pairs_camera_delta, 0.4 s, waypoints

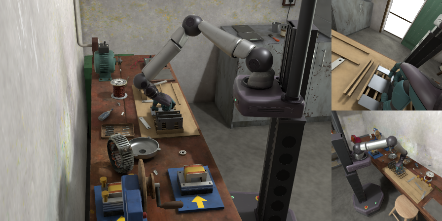R -14 1 2063, -5 74 67, 99 -5 13, 28, tips 16 17 106, 16 77 107, 6 44 75, -10 41 66, -21 39 60. Base. Camera 994, 2 -89 -46

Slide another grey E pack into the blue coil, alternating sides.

position x=+0 y=+12 z=+6 rotation rx=-0.4 ry=+0.3 rz=+0.6 grip=+1 thumb thumb_x=+0 thumb_y=+0 thumb_z=+0 index index_x=+0 index_y=+0 index_z=+0 middle middle_x=+0 middle_y=+0 middle_z=+0 ring ring_x=+0 ring_y=+0 ring_z=+1 little little_x=+0 little_y=+0 little_z=+0 | base forward=+0 left=+0 turn_left=-0.1
